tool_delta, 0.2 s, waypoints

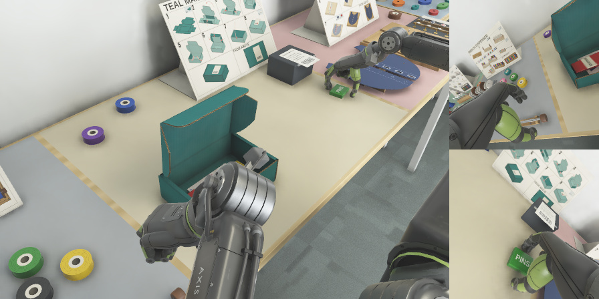R 386 653 1080, -2 100 1, -80 -2 60, 65, tips 15 7 125, 24 87 125, 7 87 125, -10 40 66, -21 39 60. L -64 521 358, 1 100 -1, 90 -1 -44, 62, tips 15 -8 125, 24 -86 126, 7 -85 126, -10 -40 66, -21 -39 59. Base. Camera 669, 1 65 76, 100 -2 0

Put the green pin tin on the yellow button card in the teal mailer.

R500500502500500500495t500505500i500495500m500495500r500500499l501500500 L500501501500500500499t500501500i500499500m500500500r500499500l500499499 B500500500
